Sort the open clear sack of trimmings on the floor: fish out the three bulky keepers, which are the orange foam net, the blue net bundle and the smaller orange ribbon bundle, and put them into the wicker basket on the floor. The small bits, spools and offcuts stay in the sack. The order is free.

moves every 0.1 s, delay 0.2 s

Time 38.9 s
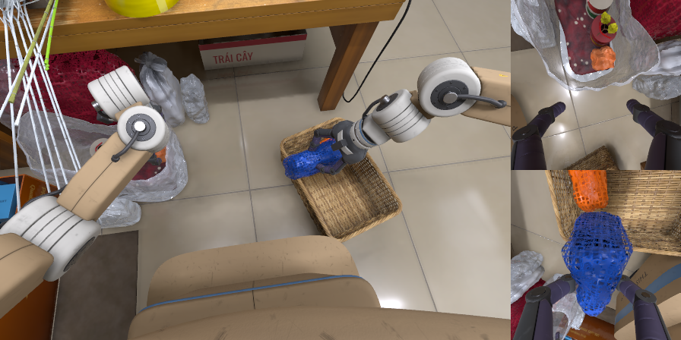C570 R544646314465593507540522411027t500475646i500519647e615564289 L440642324489598516500484599088t500552646i500448647e431592258

R545524489501489488500 L477510506502499504500
R539531487501489488500 L479513508502499504500
R532536486501490488500 L482514510502500504500
R524541484500491489500 L486516510501501503500
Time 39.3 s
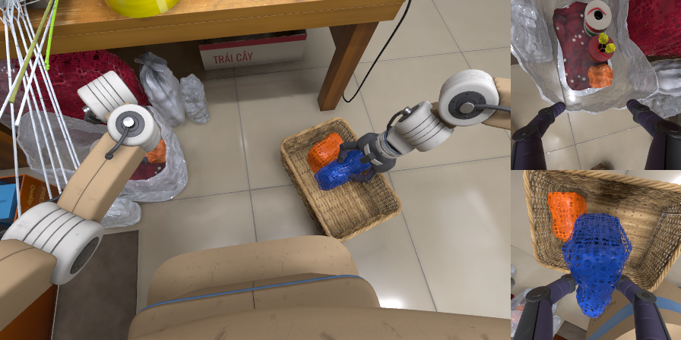C570 R565656310480598504557515419027t500475646i500519647e621561285 L430647327483597518499482598088t500552646i500448647e432593257

R518543483500491490500 L489517511501501503500
R512542484500492491500 L491518511501501503500
R507538487500494493500 L493517509501502502500
R504531491501496495500 L495515508502503501500
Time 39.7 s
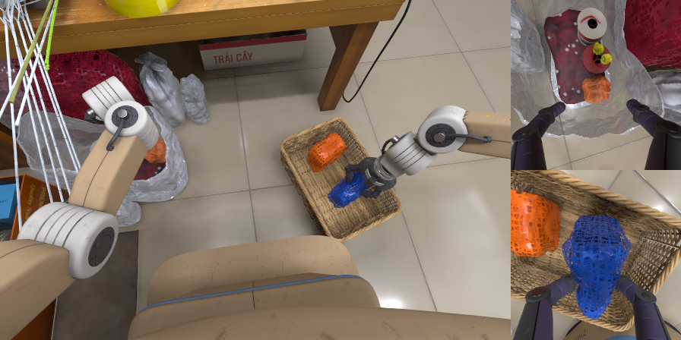C570 R575675303495600502569505428027t500475646i500519647e618568283 L423655331479596518500482598088t500552646i500448647e438593258

R502524494501498497500 L497514506502503501500
R501518497501499498500 L497513504502503501500
R500512498 L497511503502503500500
L499506501
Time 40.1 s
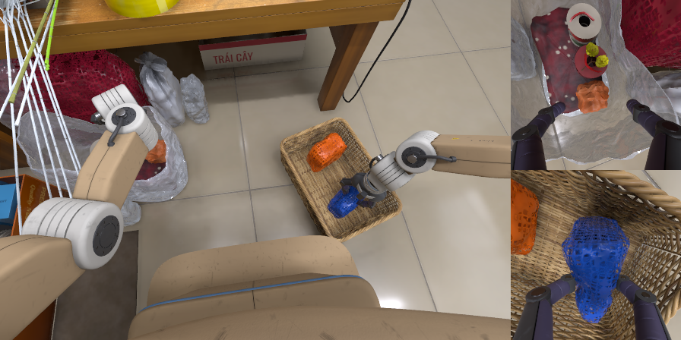C570 R577688300501600502573501432027t500475646i500519647e611576282 L421662335477595520505481598088t500552646i500448647e441591260

R500500500
L500499499501500500500
hold
hold
